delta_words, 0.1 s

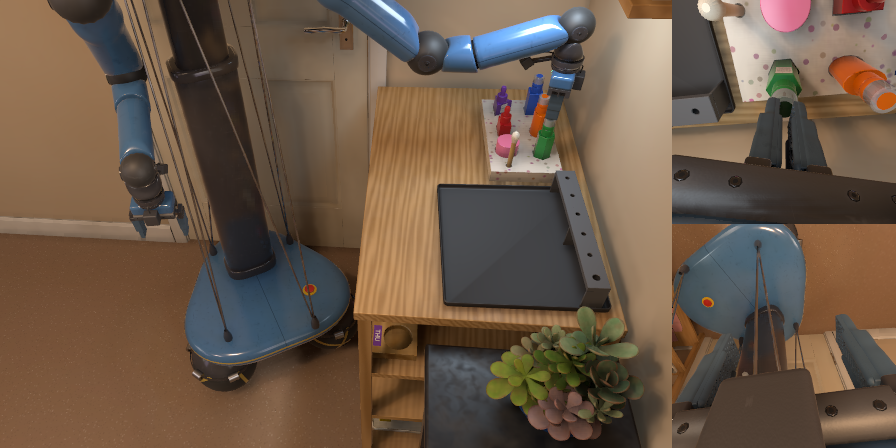R -474 1014 967, -4 99 13, -100 -3 -6, 94. L 487 834 1147, 0 100 0, 36 -1 93, 11. Base. Camera 1821, -3 72 69, 100 5 0

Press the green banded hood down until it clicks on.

R right 0 L right 0 tipaway 0 close 2 B500500500
